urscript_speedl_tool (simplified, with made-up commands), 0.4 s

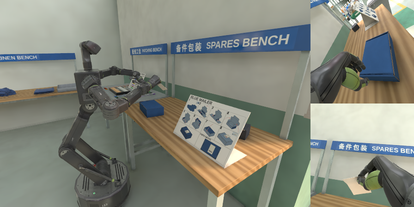R 7 213 1226, 32 38 87, 55 -82 15, 0, tips 15 39 124, 17 50 125, 6 44 66, -10 42 60, -22 41 54. L -117 376 1535, 12 99 -7, -74 14 66, 26, tips 15 -26 124, 21 -67 125, 4 -67 126, -12 -68 122, -27 -70 110. Base. Camera 543, -1 31 95, 100 3 0

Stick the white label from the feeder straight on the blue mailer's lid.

right: speedl(in_tool([0.068, -0.143, 0.167, -0.11, -0.01, 0.11]), a=5)
right: rq_move(255)
right: set_thumb([0.000, 0.000, 0.000])
right: set_index([0.000, 0.000, 0.000])
right: set_middle([0.000, 0.000, 0.000])
right: set_ring([0.000, 0.000, 0.000])
right: set_little([0.000, 0.000, 0.000])
left: speedl(in_tool([-0.053, -0.060, 0.034, -0.17, 0.11, 0.56]), a=5)
left: rq_move(185)
left: set_thumb([0.000, 0.000, 0.000])
left: set_index([0.000, 0.000, 0.000])
left: set_middle([0.000, 0.000, 0.000])
left: set_ring([0.000, 0.000, 0.000])
left: set_little([0.000, 0.000, 0.000])
set_base([0.000, 0.000, 0.000])
